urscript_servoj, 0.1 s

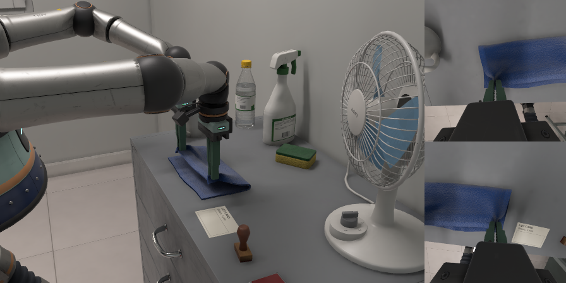R joints 91 7 -106 61 -81 77 -130, 527 -36 51, 0 1 -100, 5 -100 -1, 3. L joints 96 26 -112 80 99 -72 55, 511 142 52, 1 0 -100, 5 -100 0, 3. Torso joints 334. Camera 193 -833 513, 35 84 -40, 92 -39 -1
servoj([1.5909, 0.1200, -1.8479, 1.0684, -1.4150, 1.3359, -2.2666]) # right
rq_move(244) # right
servoj([1.6804, 0.4465, -1.9525, 1.3900, 1.7245, -1.2563, 0.9525]) # left
rq_move(244) # left
set_torso([0.334])

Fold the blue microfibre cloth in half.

servoj([1.5847, 0.1554, -1.8608, 1.1605, -1.4312, 1.3129, -2.2069]) # right
rq_move(247) # right
servoj([1.6690, 0.4615, -1.9616, 1.4452, 1.7067, -1.2455, 0.9885]) # left
rq_move(255) # left
